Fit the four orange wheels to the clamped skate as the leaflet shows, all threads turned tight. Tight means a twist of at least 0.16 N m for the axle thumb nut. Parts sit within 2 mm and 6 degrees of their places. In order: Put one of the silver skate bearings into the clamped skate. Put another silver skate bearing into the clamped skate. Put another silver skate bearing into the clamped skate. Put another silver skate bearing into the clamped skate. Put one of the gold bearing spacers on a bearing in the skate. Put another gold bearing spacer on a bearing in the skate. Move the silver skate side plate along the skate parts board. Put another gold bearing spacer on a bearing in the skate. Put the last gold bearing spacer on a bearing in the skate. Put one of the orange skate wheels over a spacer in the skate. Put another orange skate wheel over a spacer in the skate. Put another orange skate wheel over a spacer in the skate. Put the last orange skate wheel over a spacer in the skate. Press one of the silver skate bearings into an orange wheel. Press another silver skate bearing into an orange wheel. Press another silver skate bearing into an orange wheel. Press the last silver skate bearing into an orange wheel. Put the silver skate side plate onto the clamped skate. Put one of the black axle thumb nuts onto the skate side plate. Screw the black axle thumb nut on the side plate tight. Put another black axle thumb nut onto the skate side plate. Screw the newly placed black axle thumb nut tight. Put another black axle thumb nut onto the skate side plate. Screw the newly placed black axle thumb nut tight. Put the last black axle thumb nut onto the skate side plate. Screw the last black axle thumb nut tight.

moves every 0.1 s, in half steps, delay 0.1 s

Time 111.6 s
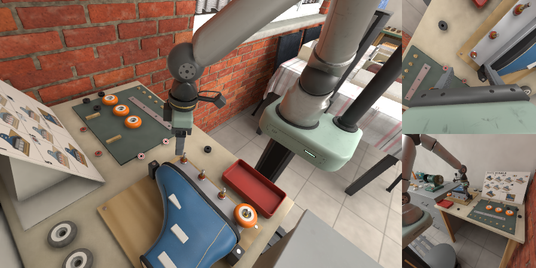C543 R499599344500600500507500400075e570482352

R422506575500498500500
R425508575
R425510575
R424510574
R424512574
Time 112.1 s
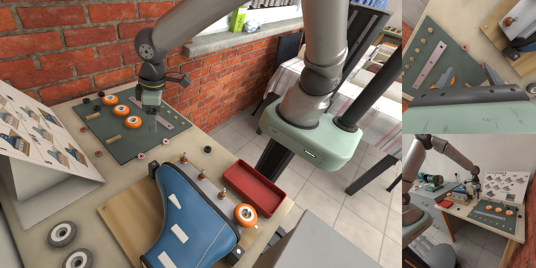C543 R478602365500600500508500400075e553490359

R425514575
R425514575
R424516574
R424520574e442560535
R428526572501498501500
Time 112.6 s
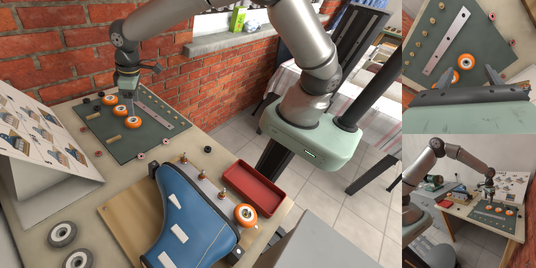C543 R457606386501600500507500400075e536502369

R434530567
R445534555
R458536540
R476534521
R492526508
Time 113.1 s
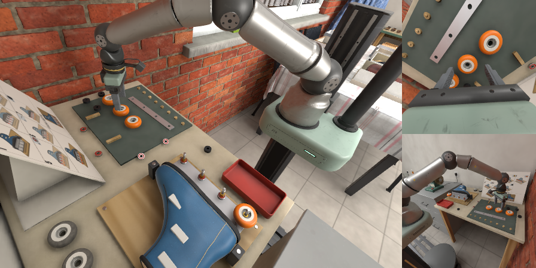C543 R442614401500600500508500400075e523520379

R499514501
hold
hold
hold
R499510499
R499522499
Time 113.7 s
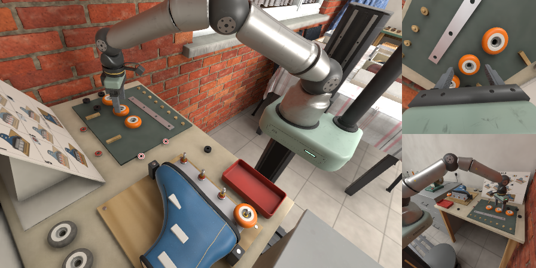C543 R441617401500600500508500400075e522522380

R500528500
R501528501
R500524500
R500516500
R500506500
